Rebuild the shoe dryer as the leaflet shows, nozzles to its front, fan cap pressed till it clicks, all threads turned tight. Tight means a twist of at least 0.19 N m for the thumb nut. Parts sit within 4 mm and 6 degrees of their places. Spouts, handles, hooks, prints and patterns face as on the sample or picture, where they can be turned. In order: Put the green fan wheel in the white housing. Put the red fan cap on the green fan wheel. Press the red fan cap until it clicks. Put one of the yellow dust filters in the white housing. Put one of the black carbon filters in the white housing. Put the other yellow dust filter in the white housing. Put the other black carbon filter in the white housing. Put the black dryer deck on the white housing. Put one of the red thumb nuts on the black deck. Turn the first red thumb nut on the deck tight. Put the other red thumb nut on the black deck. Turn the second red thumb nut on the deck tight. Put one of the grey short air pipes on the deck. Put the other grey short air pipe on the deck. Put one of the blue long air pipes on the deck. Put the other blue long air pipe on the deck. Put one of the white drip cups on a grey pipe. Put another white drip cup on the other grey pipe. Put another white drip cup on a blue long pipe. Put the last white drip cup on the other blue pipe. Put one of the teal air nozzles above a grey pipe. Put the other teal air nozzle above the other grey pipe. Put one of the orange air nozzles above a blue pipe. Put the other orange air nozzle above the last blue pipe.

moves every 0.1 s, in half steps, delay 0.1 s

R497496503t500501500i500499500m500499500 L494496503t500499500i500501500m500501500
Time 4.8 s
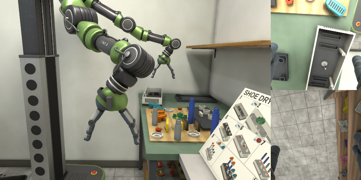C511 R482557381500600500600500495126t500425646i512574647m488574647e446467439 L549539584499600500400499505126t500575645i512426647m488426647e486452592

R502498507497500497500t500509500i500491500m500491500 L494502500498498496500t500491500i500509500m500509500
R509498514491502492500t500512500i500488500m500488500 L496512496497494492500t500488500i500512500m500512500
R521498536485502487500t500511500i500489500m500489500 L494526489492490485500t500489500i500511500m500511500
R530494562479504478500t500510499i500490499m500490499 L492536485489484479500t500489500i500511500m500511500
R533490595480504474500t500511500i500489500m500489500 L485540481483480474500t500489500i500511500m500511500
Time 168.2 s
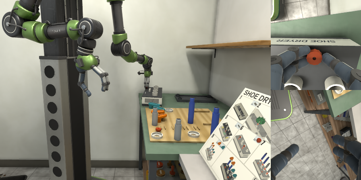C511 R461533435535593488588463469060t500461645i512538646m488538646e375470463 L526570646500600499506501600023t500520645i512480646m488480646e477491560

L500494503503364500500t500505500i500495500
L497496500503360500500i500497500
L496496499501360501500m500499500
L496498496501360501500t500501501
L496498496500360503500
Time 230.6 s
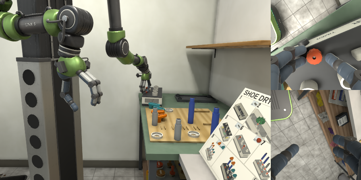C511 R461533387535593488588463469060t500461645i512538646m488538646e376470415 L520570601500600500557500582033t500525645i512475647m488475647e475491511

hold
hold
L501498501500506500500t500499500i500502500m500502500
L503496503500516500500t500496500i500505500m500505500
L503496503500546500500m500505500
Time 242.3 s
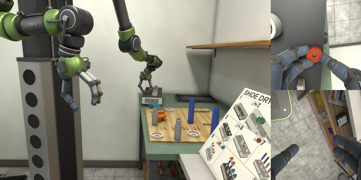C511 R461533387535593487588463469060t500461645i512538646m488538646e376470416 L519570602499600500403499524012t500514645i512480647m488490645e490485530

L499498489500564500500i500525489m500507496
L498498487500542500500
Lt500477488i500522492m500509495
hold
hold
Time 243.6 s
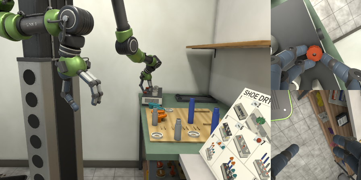C511 R462533387535593488588463469060t500461645i512538646m488538646e376470416 L520570602499600500419499559016t500517645i512477647m488491644e486488523

L497458470500504500500t500516499i500489499m500479501
L503450443501508499500t500515500i500493500m500476501
L509452410501516499500t500509500i500498499m500485501
L512458386500520497500i500501500m500495501
L514466372499524499500
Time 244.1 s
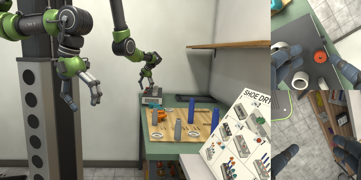C511 R461533387535593488588463469060t500461645i512538646m488538646e376470415 L520561592500600500423499564048t500533645i512468647m488467646e480491512

L515470365499526499500t500499500
L515474362500530500500m500501500
L515476362500532500500
L518478362500534500500
L521482362497536500500
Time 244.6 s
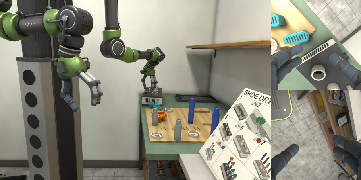C511 R461533387535593488588463469060t500461645i512538646m488538646e376470415 L523556567500600501435499576047t500532645i512469647m488468647e468492499

L524486362497538500500
L524488362497540500500
L528492363499542499500
L528494363499544499500
L532498364499544499500
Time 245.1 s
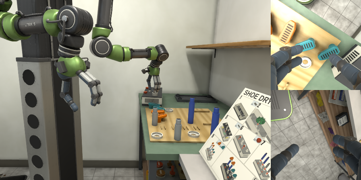C511 R461533387535593488588463469060t500461645i512538646m488538646e376470415 L528553536499600501461499592047t500532645i512469647m488468647e452490496

L533498363497546500500
L533500363497546500500
L533502363497546500500
L533502363497544500500
L532502361497544500500
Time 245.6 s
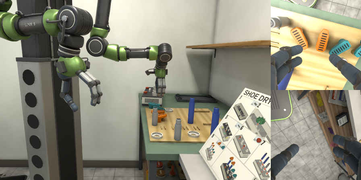C511 R461533387535593488588463469060t500461645i512538646m488538646e376470415 L535552508499600501493499600047t500532645i512469647m488468647e452490504

L533502360497542500500
L531502360497542500500
L531500360497540500500
L529500359497538500500
L526502359497534500500
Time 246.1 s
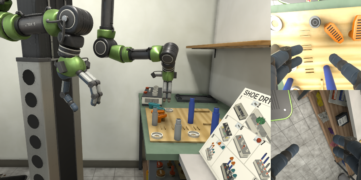C511 R461533387535593488588463469060t500461645i512538646m488538646e376470415 L541552479500600501523499597047t500532645i512469647m488468647e464492504

L526504359497532500500
L524506364499528499500
L523512372499526499500
L517522399499518499500
L510534436497512500500
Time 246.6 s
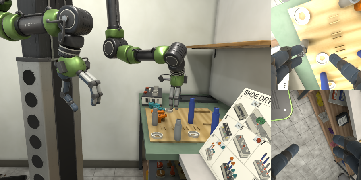C511 R461533387535593488588463469060t500461645i512538646m488538646e376470415 L546554451500600501543499590047t500532645i512469647m488468647e477491493

L504534471
hold
L500510500
hold
hold
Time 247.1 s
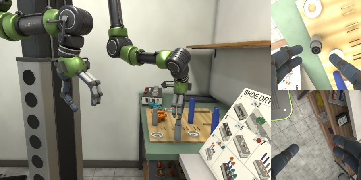C511 R461533387535593488588463469060t500461645i512538646m488538646e376470415 L547559445500600500546500589047t500532645i512469647m488468647e479491491

hold
hold
hold
hold
L499498504
hold
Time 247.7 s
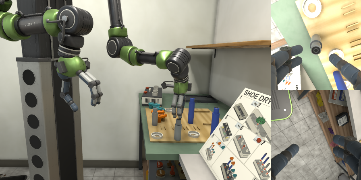C511 R461533387535593488588463469060t500461645i512538646m488538646e376470415 L547559445500600500546500589047t500532645i512469647m488468647e479491491

hold
L499500501
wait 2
L499516501t500496500i500505500m500505500
L499534501
L499548501t500496500i500505500m500505500
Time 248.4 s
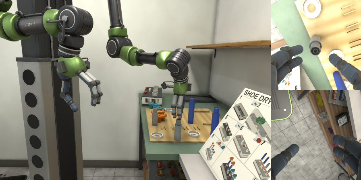C511 R461533387535593488588463469060t500461645i512538646m488538646e376470415 L547561446500600500546500589041t500530645i512472647m488471647e479491491

L499548501t500496500i500505500m500505500
L499538501t500496500i500505500m500505500
L499526501t500496500i500505500m500505500
Lt500496500i500505500m500505500
L499506501t500496500i500505500m500505500
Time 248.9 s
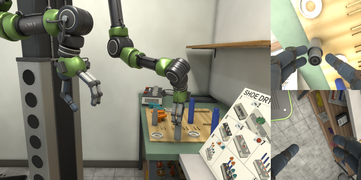C511 R461533387535593488588463469060t500461645i512538646m488538646e376470415 L547569446500600500546500589030t500525645i512478647m488477646e480491490

Lt500496500i500505500m500505500
Lt500496500i500505500m500505500
L500500500t500496500i500505500m500505500
Lt500496500i500505500m500505500
Lt500496500i500505500m500505500
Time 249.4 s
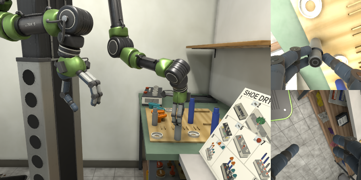C511 R461533387535593488588463469060t500461645i512538646m488538646e376470415 L547569446500600500546500589017t500519645i512485647m488484647e481491489

L499498501t500499500i500501500m500501500
L499484501t500497498i500503498m500503498
L498466509t500494497i500505497m500505497
L499450537t500494498m500505498
L496444572500498500500i500506498
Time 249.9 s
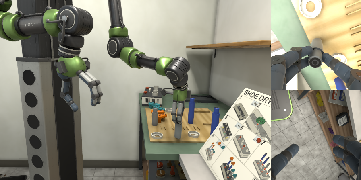C511 R461533387535593488588463469060t500461645i512538646m488538646e376470415 L547565447500600500546500589015t500518644i512486647m488485646e479491491

L495450609500496500500
L492458631500494500500
L492466642500492500500
L491470643500488500500
L491472643500486500500
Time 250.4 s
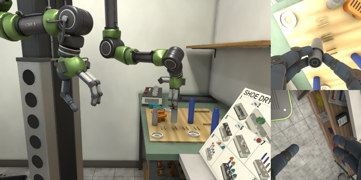C511 R461533387535593488588463469060t500461645i512538646m488538646e376470416 L546556473500600499542501591015t500518645i512486647m488485647e466492503

L492474642500484500500
L492472642500482500500
L494472643500482500500
L492470645500480500500
L492470645500480500500
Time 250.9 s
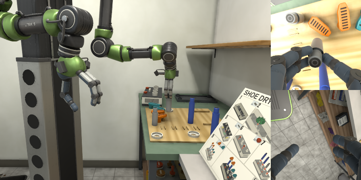C511 R461533387535593488588463469060t500461645i512538646m488538646e376470416 L545551502499600497531503595015t500518645i512486647m488485647e455491503

L492468642501480499500
L492466642503482500500
L494466643501482501500
L494468643501484501500
L495470645500486500500
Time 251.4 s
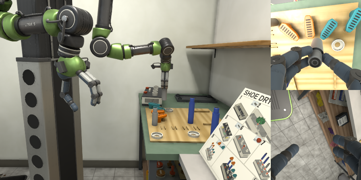C511 R461533387535593488588463469060t500461645i512538646m488538646e376470415 L543544531499600497518503598015t500518645i512486647m488485647e456491497

L495474645501490501500
L495476645501492501500
L494480646
L494484646
L495490647500500500500
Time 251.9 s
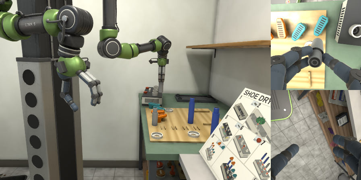C511 R461533387535593488588463469060t500461645i512538646m488538646e376470416 L542539561499600496512504599015t500518645i512486647m488485646e468492499

L494494646500502500500
L492498648500504500500
L492500648501508499500
L492504645501510499500
L492510639501510499500
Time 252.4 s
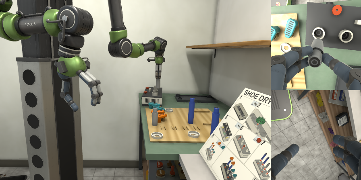C511 R461533387535593488588463469060t500461645i512538646m488538646e376470416 L541539589499600495515505599015t500518645i512486647m488486646e479491509

L491518625500510500500
L494528589500508500500
L497536551
L498530517
hold
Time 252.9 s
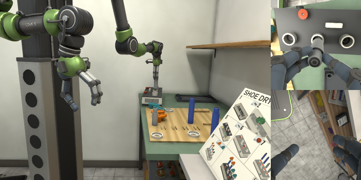C511 R461533387535593488588463469060t500461645i512538646m488538646e376470416 L539545609499600494521506598015t500518645i512486647m488486646e487487524

hold
hold
hold
hold
hold
